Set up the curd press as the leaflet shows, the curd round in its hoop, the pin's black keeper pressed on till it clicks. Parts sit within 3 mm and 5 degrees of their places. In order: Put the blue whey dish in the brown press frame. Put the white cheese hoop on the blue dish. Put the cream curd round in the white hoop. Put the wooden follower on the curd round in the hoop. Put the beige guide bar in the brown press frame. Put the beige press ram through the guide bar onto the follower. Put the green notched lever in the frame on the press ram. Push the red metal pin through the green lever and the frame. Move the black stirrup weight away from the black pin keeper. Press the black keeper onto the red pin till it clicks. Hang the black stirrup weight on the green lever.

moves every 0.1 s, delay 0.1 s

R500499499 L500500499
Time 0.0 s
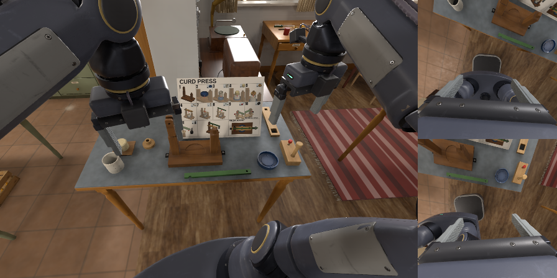C549 R549575337500600500594500533110e554534261 L468572312500600500594500533110e426535249 E481548

B502496500
B506486500
B512473499
B517460499
B520452499
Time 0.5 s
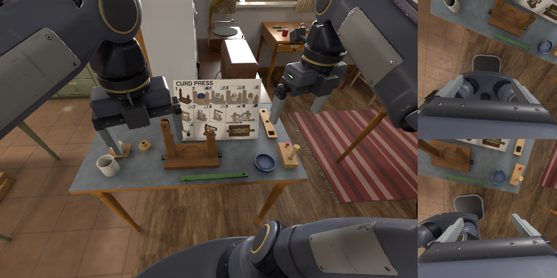C549 R550575337500600500594500533110e554534260 L468572312500600500594500533110e425535248 E481548

B523446499
L500499499 B524444498
B523447499
B520453499
B515463499
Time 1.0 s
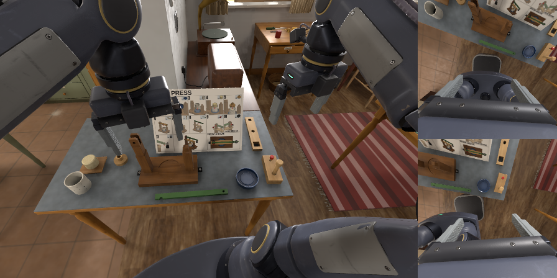C549 R549576337500600500594500533110e552534259 L468572312500600500594500533110e423535247 E481548

B510476499
B505489500
R497499497
hold
hold
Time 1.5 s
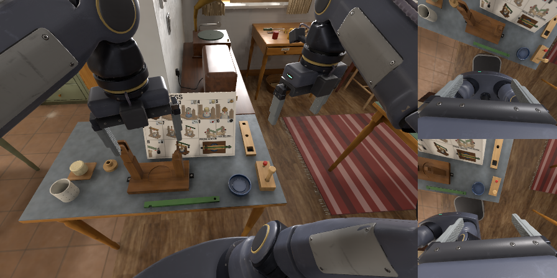C549 R549575337500600500594500533110e554534261 L467572311500600500594500533110e426535249 E481548

hold
hold
hold
hold
E507501
E526504
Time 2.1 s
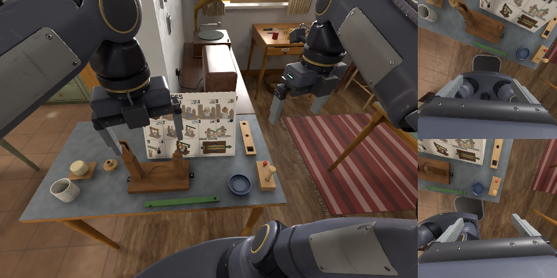C549 R549575337500600500594500533110e554534261 L468572312500600500594500533110e426535249 E481548

E546508
E553509
E540507
hold
hold
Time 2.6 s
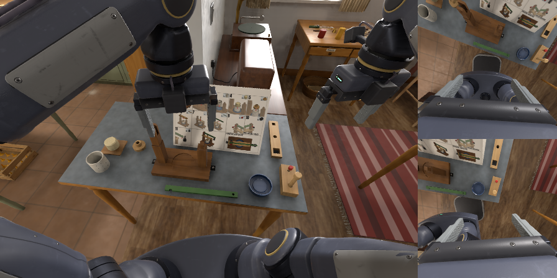C551 R570575325500600500599500513110e559533250 L484572317500600500599500513110e431534264 E493550

hold
hold
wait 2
R497508501 L492498502500500500483
R493519503 L483497506
R490535505 L470504512
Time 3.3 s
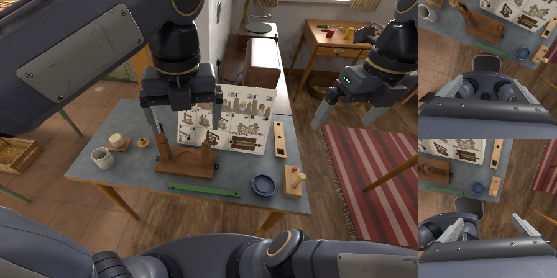C551 R571576324500600500599500512110e559533249 L485571317500600500599500512110e431534265 E494550

R488547506 L461514516
R488553506 L457521518
R488556506 L456525519
R489555506 L457527518
R490555506 L458529518
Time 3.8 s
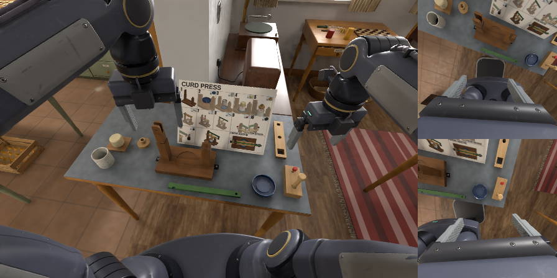C551 R565601328500600499599500512110e562534250 L466579326500600500599500512093e424535261 E494550

R490555506 L458529517
R489556506 L458530518
R489556506 L459530517
R490554506 L460530517
R491556505 L459531517
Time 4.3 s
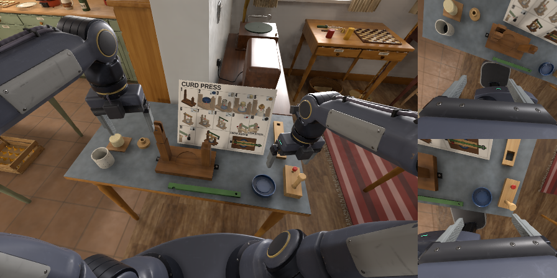C551 R560630331500600499599500512110e574536263 L444595335500600500599500512093e421536261 E494550

R491555505e535524546 L460531517
R490555505 L459531517
R491553504 L459531517
R493541503 L460531517
R497527501 L460532516
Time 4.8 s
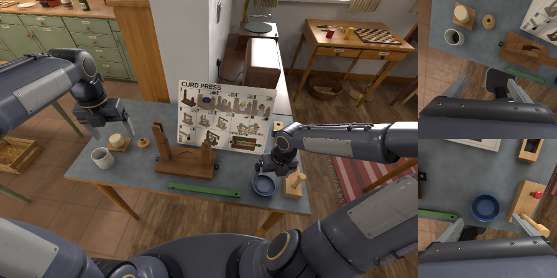C551 R555660334500600499599500512110e589549288 L422612345500600499599500512093e419538268 E494550

R499513500 L460533516
R500503499 L461532516
L461533516
L461534516
L462535516
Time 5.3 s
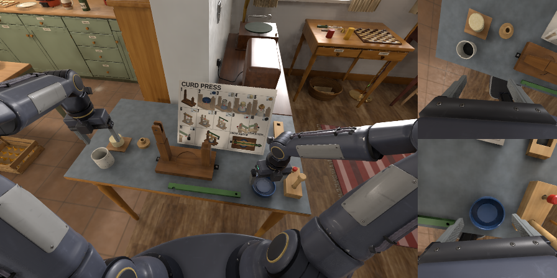C551 R554667335500600500599500512110e591553294 L401630354500600499599500512093e415544281 E494550

L463536516
L467537514
L470538513
L479531509
L488522505
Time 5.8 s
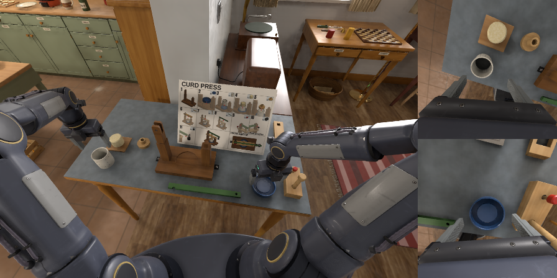C551 R554667334500600500599500512110e591553294 L383649361500600499599500512093e407556295 E494550

L496510502
hold
hold
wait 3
L501498498
R501499499
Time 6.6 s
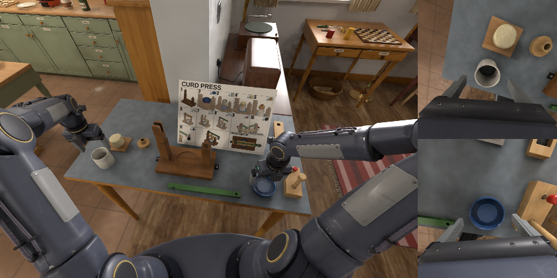C551 R554667334500600500599500512110e591553294 L379655363500600500599500512093e406560298 E494550

hold
hold
hold
R500504499
R499510499
R499517499
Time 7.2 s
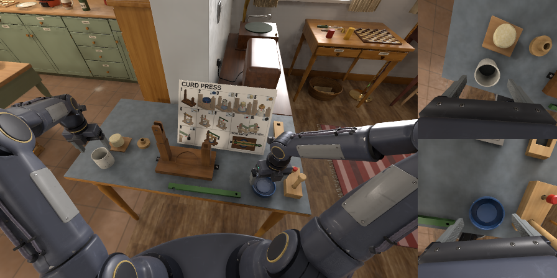C551 R554668334500600500599500511110e591553294 L380655363500600500599500512093e406560298 E494550

R500520499
R500517499
R500512499e504510510
R500505499501500500500
hold
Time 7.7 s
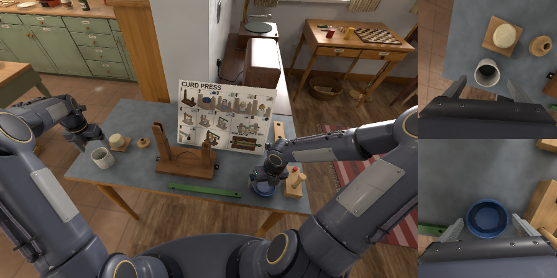C551 R554676334500600500599500512110e593558301 L380655363500600500599500512093e406560298 E494550

hold
R500499500500500500460
R500500500500500500460
R500500499500500500460
hold
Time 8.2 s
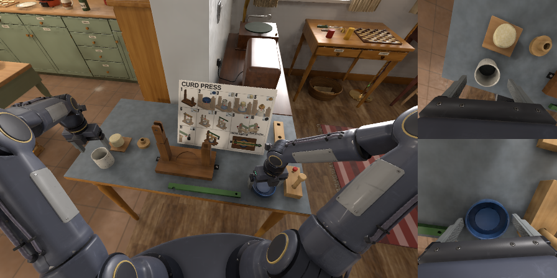C551 R554677334500600500599500512110e593558301 L380655363500600500599500512093e406560298 E494550

R500499499500500500460
R500499499500500500490
R500499499500500500490
R500499499500500500490
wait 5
R500493499
R499486499
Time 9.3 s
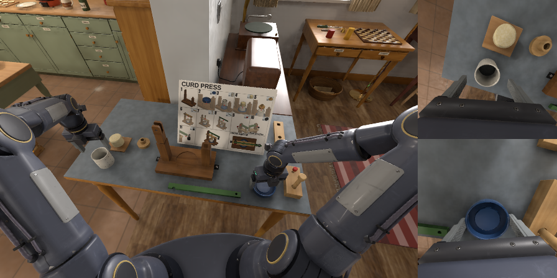C551 R554677334500600500599500511095e593558301 L380655363500600500599500512093e406560298 E494550

R494475499500502500500
R485467499500505500500
R468469499500509500500
R454478499500512500500
R447486499500515500500e481501523
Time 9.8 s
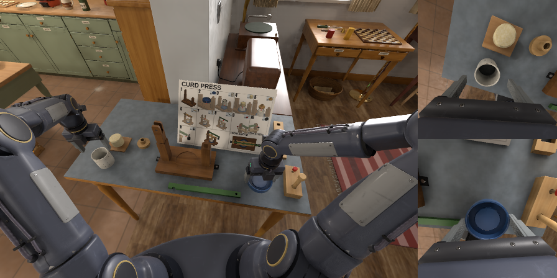C551 R544664334500600500600500502095e588551296 L380655363500600500599500512093e406560298 E494550

R446491499500516501500e479505527
R445494499500517501500e474506530
R445495498500517500500e469506530
R445497499500518500500
R445498500500519501500
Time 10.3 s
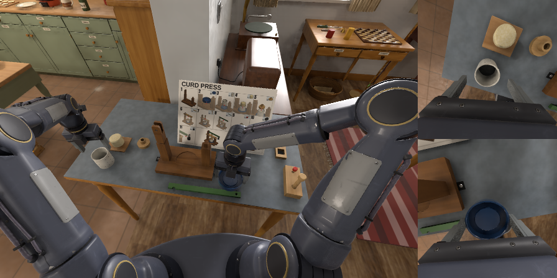C551 R515660333501600500596499472095e575553309 L380655363500600500599500512093e406560298 E494550

R445499503501519501500
R446500506501519501500
R447502511500519501500e458515523
R449504518500518501500e459519522
R457508528500517500500e462521520
